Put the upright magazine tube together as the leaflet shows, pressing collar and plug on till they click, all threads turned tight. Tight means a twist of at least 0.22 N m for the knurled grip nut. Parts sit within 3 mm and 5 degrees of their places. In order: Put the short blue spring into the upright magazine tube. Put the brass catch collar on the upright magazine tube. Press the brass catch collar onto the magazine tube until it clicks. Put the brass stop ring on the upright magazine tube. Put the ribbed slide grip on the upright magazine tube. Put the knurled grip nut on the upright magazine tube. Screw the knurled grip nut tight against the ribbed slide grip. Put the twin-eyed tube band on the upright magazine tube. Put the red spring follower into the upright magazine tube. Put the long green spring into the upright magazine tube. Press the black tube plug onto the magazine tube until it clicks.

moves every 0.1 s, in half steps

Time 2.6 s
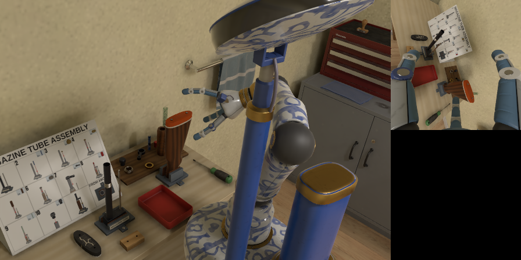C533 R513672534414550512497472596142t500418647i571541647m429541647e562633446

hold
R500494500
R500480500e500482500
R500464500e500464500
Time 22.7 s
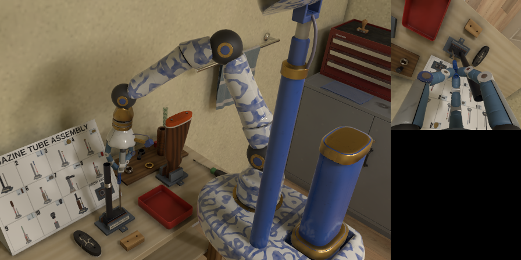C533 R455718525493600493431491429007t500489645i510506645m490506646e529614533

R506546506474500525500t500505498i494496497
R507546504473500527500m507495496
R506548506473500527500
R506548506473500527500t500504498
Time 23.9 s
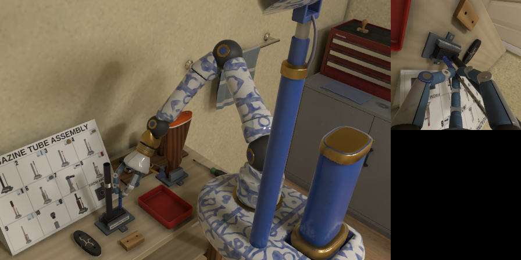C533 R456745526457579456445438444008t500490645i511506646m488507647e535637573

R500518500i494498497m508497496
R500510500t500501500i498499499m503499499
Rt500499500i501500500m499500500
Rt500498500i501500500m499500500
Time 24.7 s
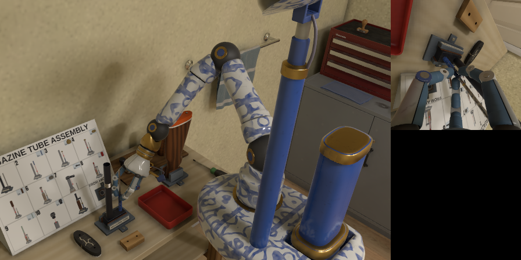C533 R456748526457579456445438444015t500486645i514507646m485509647e534639574

hold
Rt500495501m498501500
Ri502501500
Ri501501500
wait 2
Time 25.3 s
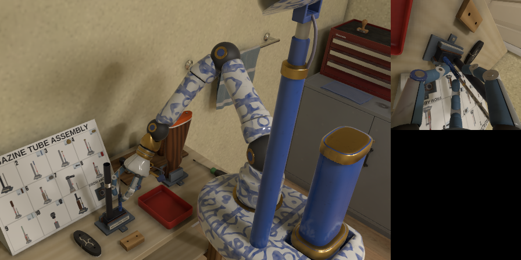C533 R456748526457579456445438444028t500478646i519511647m480511647e534639574

R510480510
R520462523
R525448540503500497500
R522444554506500494500
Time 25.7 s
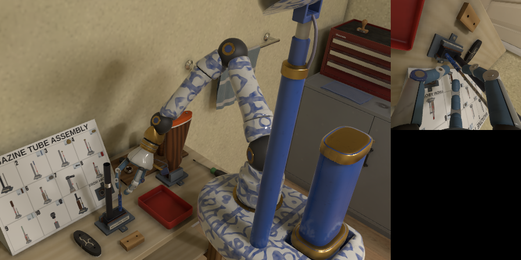C533 R459742531457579457444439443028t500478646i519511647m480511647e541634573

R518440569507500493500
R516438582509500492500
R516440591510500490500
R518444592510500490500
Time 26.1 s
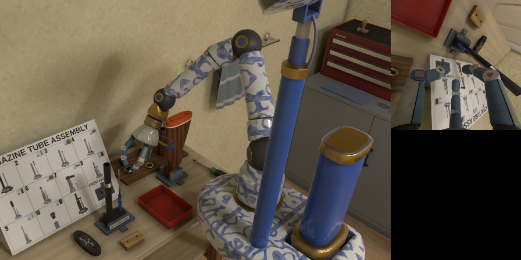C533 R463730545461584461441445440029t500478646i519511647m480511647e549624566

R519448593510500490500
R521450595509500489500
R519454596509500489500
R521458598510500490500
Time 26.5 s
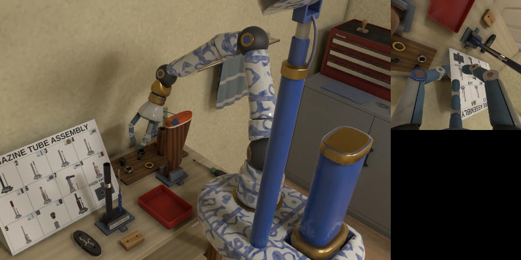C533 R468718567469589468437455437029t500478646i519511647m480511647e553621563

R525464599510502490500
R528468599511502489500
R529476601510502487500
R532484601509504489500
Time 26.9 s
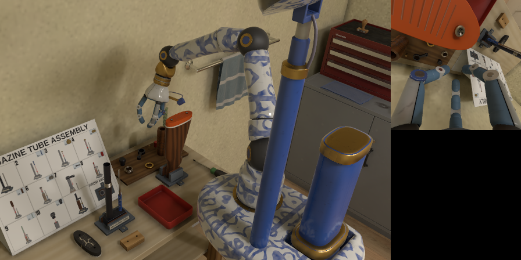C533 R473712586474593474434463434029t500478646i519511647m480511647e553623565

R538496601510504490500
R542506596511504489500
R545524591511504489500
R548540585510504490500
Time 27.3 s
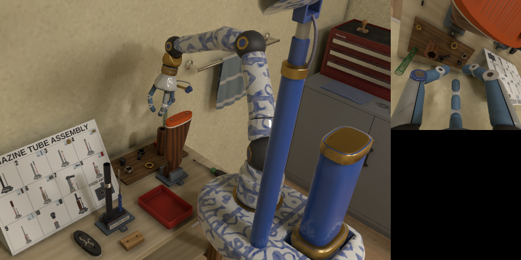C533 R481712607481596481429473434029t500478646i519511647m480511647e552628570

R552560572510504490500
R551574557511502489500
R546586538511502489500
R542594526511504489500
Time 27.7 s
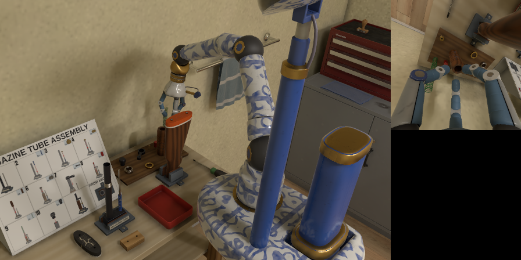C533 R492725621488598487426483434029t500478646i519511647m480511647e552634576

R540600514511504489500
R534602506511504489500
R527598499510504490500
R520590494509502492500
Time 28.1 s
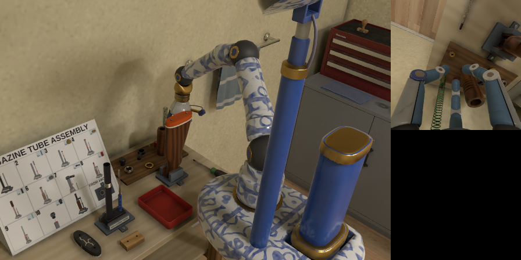C533 R500749624496600495423494436029t500478646i519511647m480511647e549640580

R511572494509500494500
R506552497507500496500
R503528497
hold
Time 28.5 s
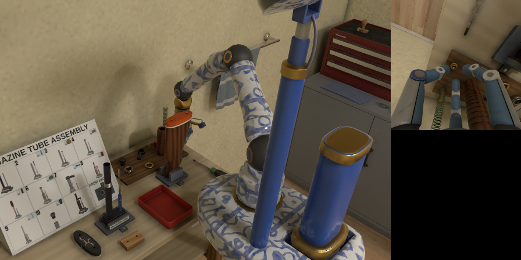C533 R502761624499600500423499436029t500478646i519511647m480511647e546644582

hold
hold
hold
R501500501
R503502503
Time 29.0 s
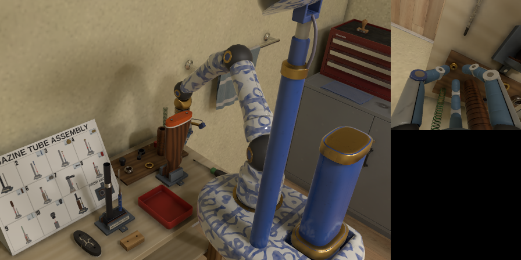C533 R502761624499600500423499436029t500478646i519511647m480511647e546644581

R504506504
R504508504
R504510504
R503510503
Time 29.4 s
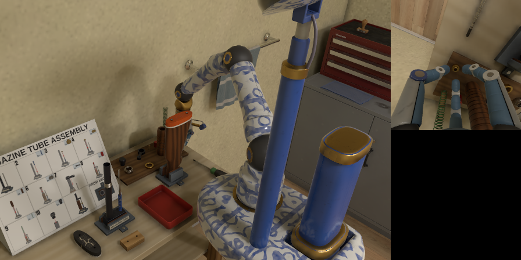C533 R503763625499600500423499436029t500478646i519511647m480511647e546645582

R503510503
R501510501
R501510499
R500510500
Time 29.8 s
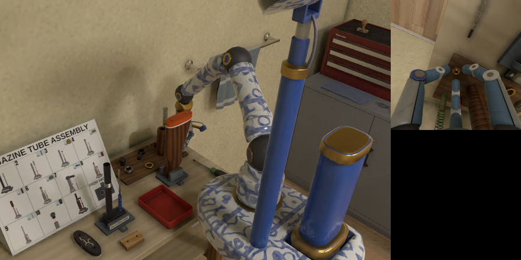C533 R503765625500600500423499436029t500478646i519511647m480511647e546646583

R500510500
R500510500
R500510500
R500508500
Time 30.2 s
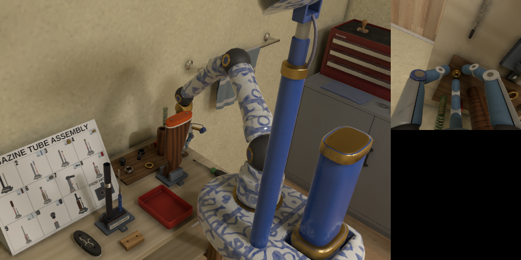C533 R503767625499600500423499436029t500478646i519511647m480511647e545648584

R500506500
R500504500
R500504500
R500504500
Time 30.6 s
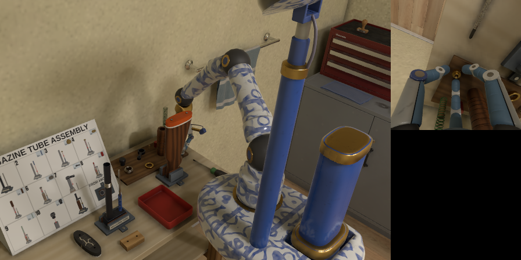C533 R503768625499600500423499436029t500478646i519511647m480511647e545648584

R500504500
R500500500
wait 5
Rm500501500
Rt500502500i498499500m503499500
Rt500505500i496498500m505498500
Rm505497500
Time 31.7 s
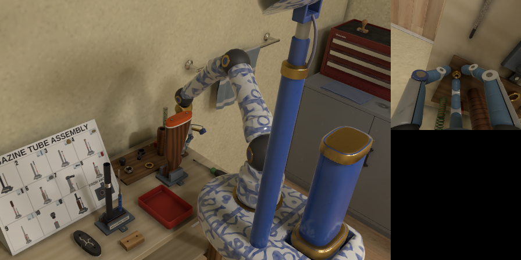C533 R503768625499600500423499436023t500481646i517510647m483510647e545649584

Rt500505500i496497500m505497500
Rt500505500i496497500m505497500
Ri496497500m505497500
Rt500505500i499500500m501499500
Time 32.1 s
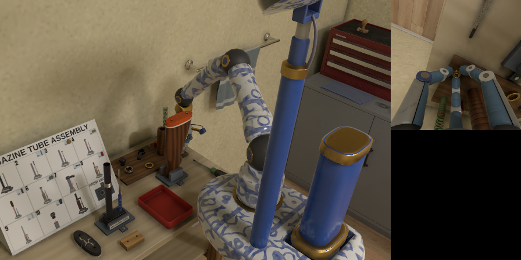C533 R503768625499600500423499436015t500485647i515508647m487508647e545648584

Rt500502499i496498498m504497498
Rt500505497i491496495m508495495
Rt500505496i490495494m510494494
Ri491495496m509495495
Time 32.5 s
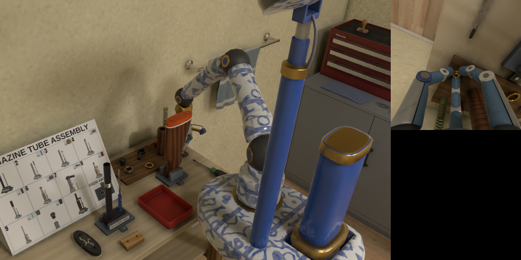C533 R503768625499600500423499436013t500486646i513507646m488507646e545649584

Ri492496496
hold
hold
R500476500
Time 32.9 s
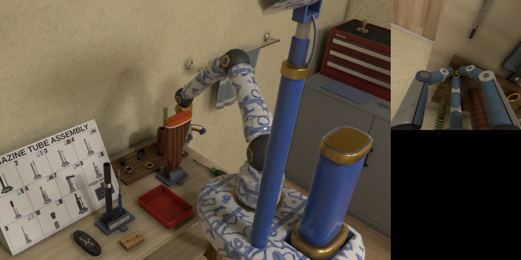C533 R503768625500600500423499436013t500486646i514507646m488507646e545649584

R499448499
R496420496
R493406493
R485396490
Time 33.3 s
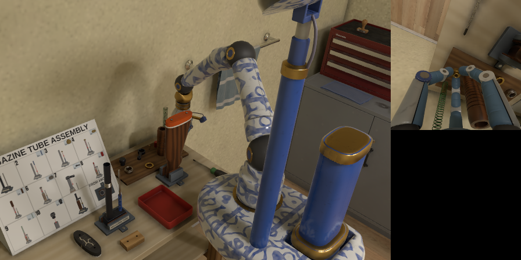C533 R502751624499600500423500436013t500486646i514507646m488507646e547640579

R475392483
R466398472
R458406460
R451416447499498499500
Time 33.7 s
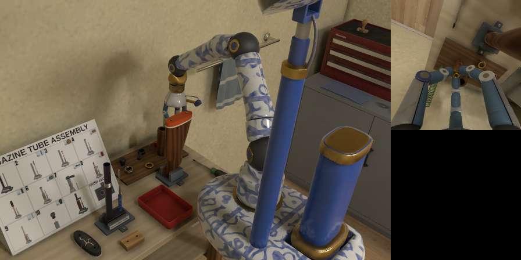C533 R495730617499600500423500436013t500486646i514507646m488507646e547629570

R444426437499496499500
R441438426
R441448420500496500500
R444456415
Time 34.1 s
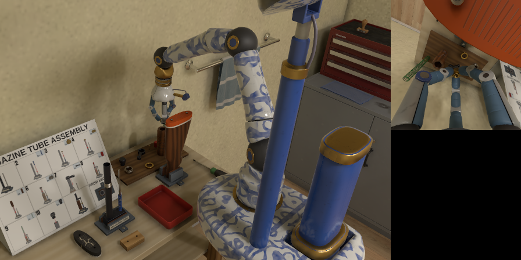C533 R484718604500600501425500434013t500486646i514507646m488507646e544621560

R445462411499498501500
R447466406497498500500
R450470404499496499500
R452474401
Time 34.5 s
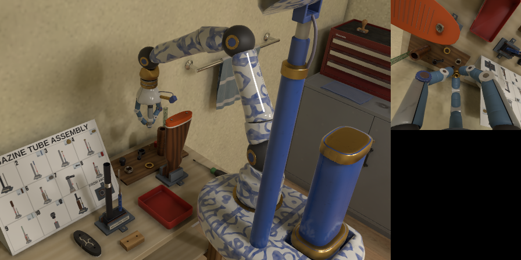C533 R472710581500600500426501432013t500486646i514507646m488507646e540617551

R457474399499498501500
R460476399499498501500
R461478398499496501500
R462482397
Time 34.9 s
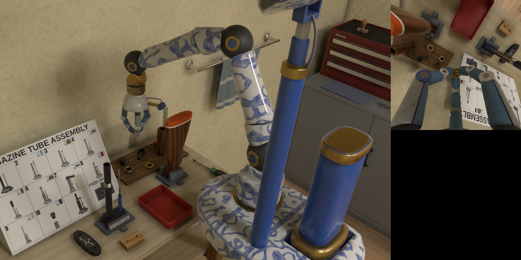C533 R463705560500600500428500431013t500486646i514507646m488507646e537614543

R465484394499496499500
R469486392
R471492394
R475504398499498501500
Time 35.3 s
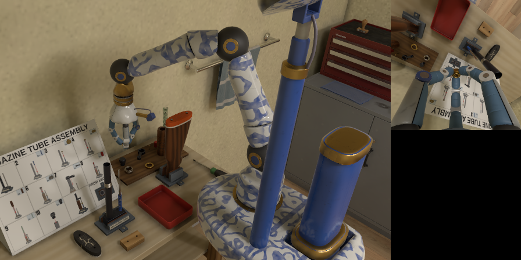C533 R457703537500600501429501430013t500486646i514507646m488507646e533613536

R481516407
R489528435
R495534466
R497524489
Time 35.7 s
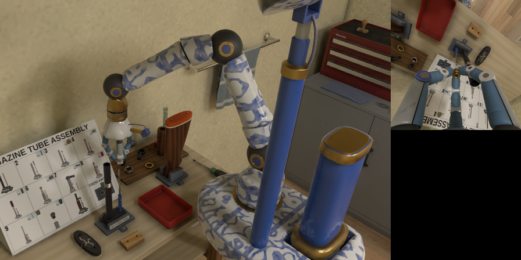C533 R454709525500600500429500429013t500486646i514507646m488507646e529614533

R500508497
R501500499500498500500
hold
hold
R501502501
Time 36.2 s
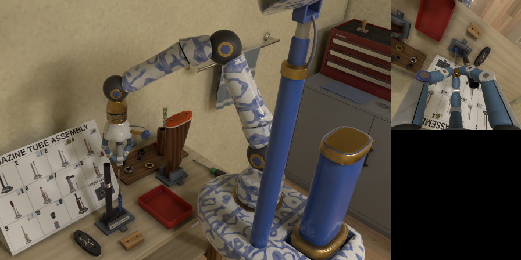C533 R454710525500600500430500429013t500486646i514507646m488507646e528615533

R501506501
R501510501
R500510500
R500510500
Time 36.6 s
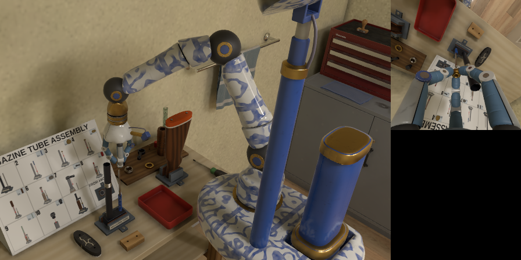C533 R455712525500600500430500429013t500486646i514507646m488507646e528615533

R500510500
R501510501e499504510
R501508501
R500508500
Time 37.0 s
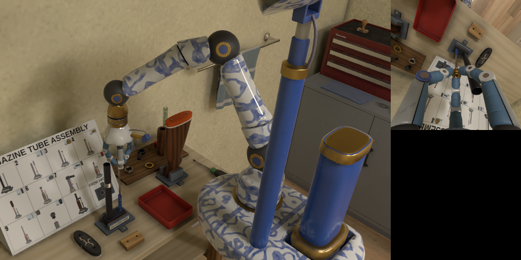C533 R455714526500600500430500429013t500486646i514507646m488507646e527616535

R499508499
R500508500
R501510501
R501510501
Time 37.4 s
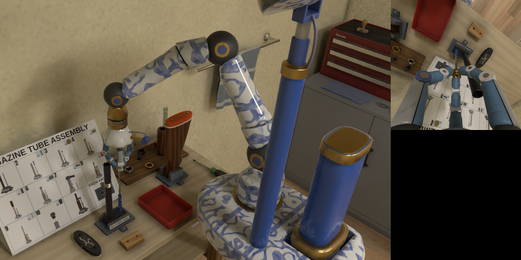C533 R455716525500600500430500429013t500486646i514507646m488507646e526616535

R500510500
R500508500
R497506500
R497506500
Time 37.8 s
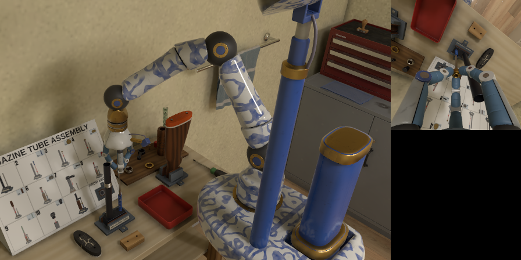C533 R454717525500600500430500429013t500486646i514507646m488507646e525617535

R497506500
R500506500
R501506501
R501508501
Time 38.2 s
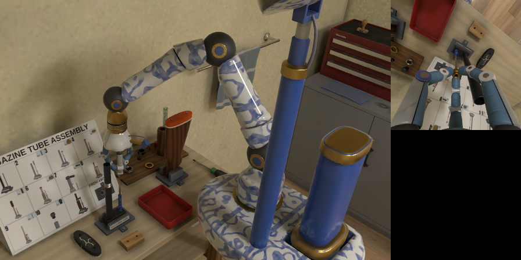C533 R454719525500600500430500429013t500486646i514507646m488507646e525617536

R500508500
R500504500
hold
hold
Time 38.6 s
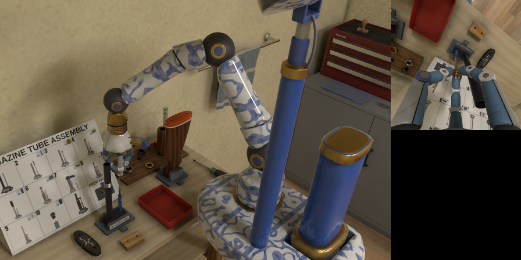C533 R454720526500600500430500429013t500486646i514507646m488507646e524618536

hold
R500512500496500504500
R501528501490500510500
R506540503483500517500
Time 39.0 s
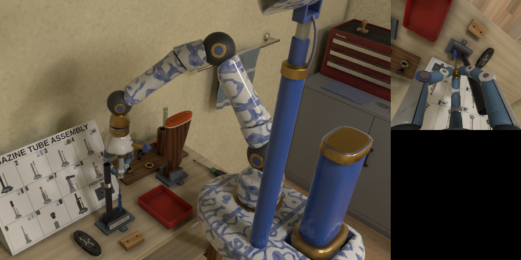C533 R454724525496600495430494429013t500486646i514507646m488507646e525618537

R506544503476500524500
R504544504473500527500
R504544504474500525500
R504544504480500520500
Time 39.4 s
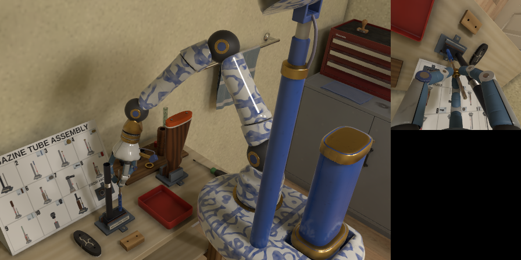C533 R455733526478595478433469432013t500486645i514507646m488507646e529620548

R503542503486500514500
R501540501t500504499m508493495
R500536500497500503500i491495495
R501530499
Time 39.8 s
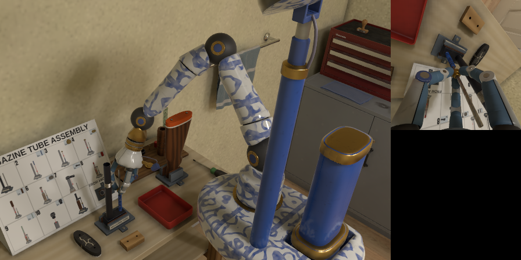C533 R455741526474593473435463434013t500486645i514508646m487507646e528625555

R500524500t500503499i493496497m506495497
R500514500t500501499i498499499m502499499
Rt500499500i501500500m500501500
Rt500499500i501501500m499501500
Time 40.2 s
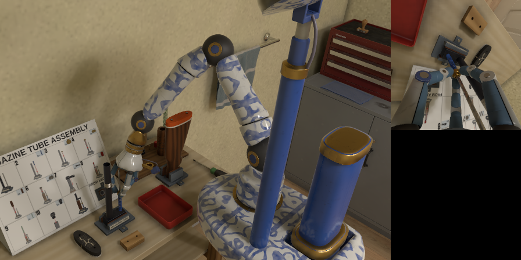C533 R455743526474593473435463434015t500486645i515508647m487508647e526627555

Rt500498500i502501500m499501500
Rt500497500i502501500m498501500
Rt500497500i502501500
Rm497501500
Rt500498501
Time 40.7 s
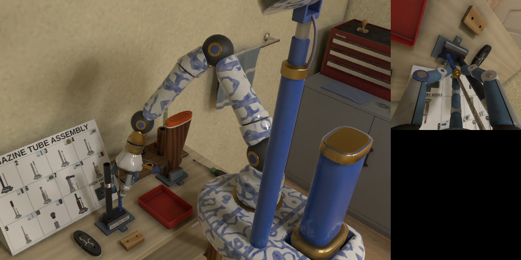C533 R455743526474593473435463434021t500482645i517510647m484510647e526627555

Rt500498501
Rt500498501
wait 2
R500498500501500499500
R500492500504500496500
R499488499506500494500
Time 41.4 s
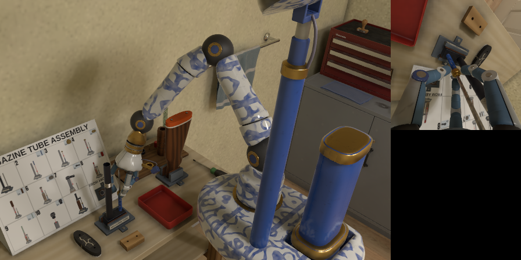C533 R455743526475593474435464433024t500480646i517510647m483510647e526626554

R499488499507500493500
R499488499507500493500
R499488499507500493500
R500490500507500493500
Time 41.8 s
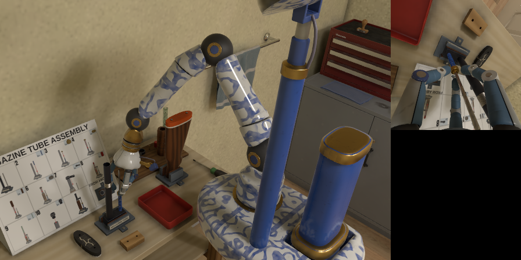C533 R455740526480596479433471432024t500480646i517510647m483510647e525624549

R499490499507500493500
R499490499506500494500
hold
hold
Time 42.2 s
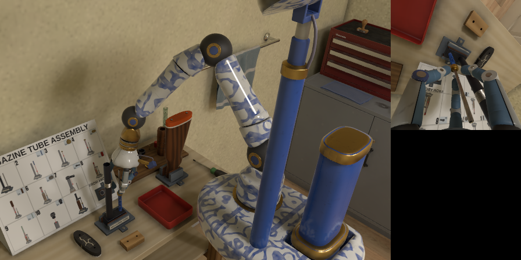C533 R455739526483597483432476431024t500480646i517510647m483510647e524622546

hold
Rt500505500i496498500m505497499
hold
R500500500t500505500i496498500m505497500
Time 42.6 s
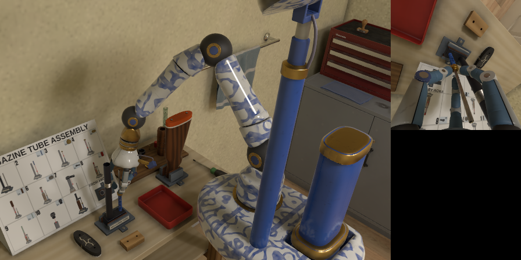C533 R455739526483597483432476431016t500484646i514508647m487508646e524622546

Rt500505500i495497500m504498500
Rt500505500m504498500
Rt500502500m502499500
Rt500503498i495497497m505497497
Rt500501500i498499500m501499500
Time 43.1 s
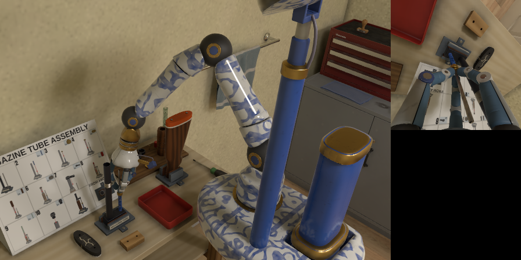C533 R455739526483597483432476431006t500489646i510506646m491506646e524622546

R500502500t500502499i497498498m503498498
R500504500t500505498i493496496m506496497
R500506500t500506497i491495495m508495495
R500508500
